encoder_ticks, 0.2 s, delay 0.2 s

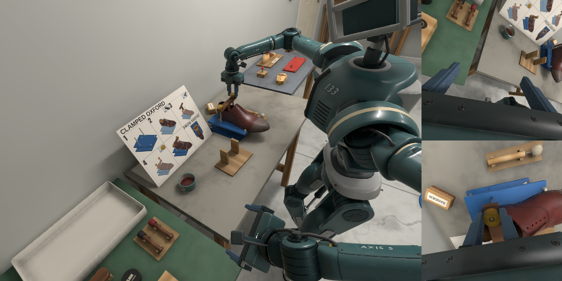R joints 92 63 -96 94 -90 86 143, 476 -354 1015, 0 0 -100, -93 36 0, 28. L joints 54 121 -74 122 -35 37 -38, 332 413 1077, 56 -48 -68, -29 -88 38, 110. Torso joints 468. Base. Camera 296 684 1634, 23 -71 -66, -97 -23 -9
3090,2760,959,3122,1029,3021,3671,28,2661,3423,1207,3440,1651,2474,1615,110,468,0,0,2048

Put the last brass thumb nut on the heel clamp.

3098,2759,945,3123,1031,3013,3948,40,2661,3423,1207,3440,1651,2474,1615,110,468,0,0,2048
